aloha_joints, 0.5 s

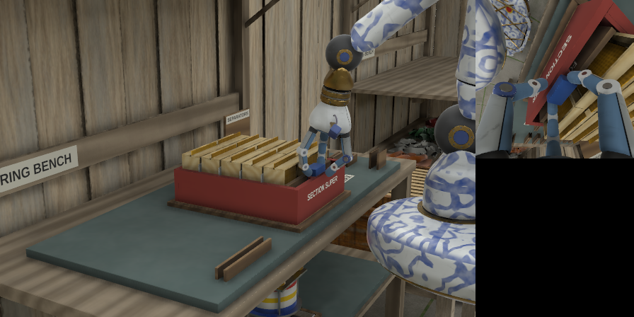R joints -8 -11 14 141 -3 40 26, 329 92 976, 19 -1 -98, 98 -3 19, 41, tips 0 -21 144, 30 12 146, -30 13 146. Torso joints 507. Base. Camera -204 1318 1373, 50 -82 -27, -86 -51 -1
[-0.135, -0.198, 0.246, 2.466, -0.054, 0.698, 0.446, 0.29, 0.000, -0.021, 0.144, 0.030, 0.012, 0.146, -0.030, 0.013, 0.146, 0.507, 0.000, 0.000, 0.000]

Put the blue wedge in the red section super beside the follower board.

[-0.139, -0.213, 0.248, 2.482, -0.046, 0.700, 0.446, 0.45, 0.000, -0.040, 0.147, 0.035, 0.021, 0.146, -0.035, 0.020, 0.146, 0.506, 0.000, 0.000, 0.000]
